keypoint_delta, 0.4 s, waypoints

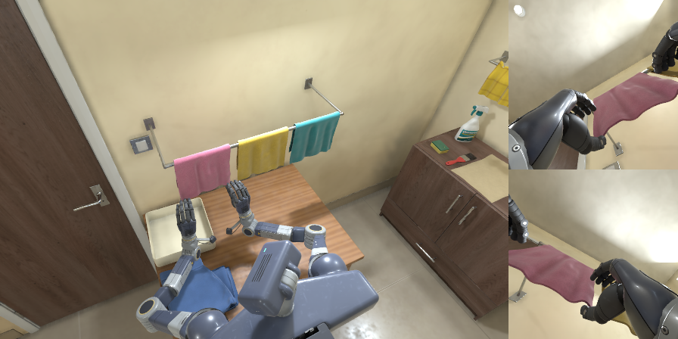R -111 1009 870, -52 -52 68, 23 -85 -48, 52, tips 15 13 124, 21 80 125, 4 80 125, -13 81 121, -27 82 109. L -281 1018 788, -20 -52 83, -23 85 48, 52, tips 15 -13 125, 21 -80 125, 4 -80 126, -12 -81 122, -28 -83 109. Base. Camera 2159, 0 72 70, 100 0 0

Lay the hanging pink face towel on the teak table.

R490495519502498498499505504t500500500i500500500r500500500l500500500 L490495519498506503500498500t500500500i500500500r500500500l500500500 B500499500
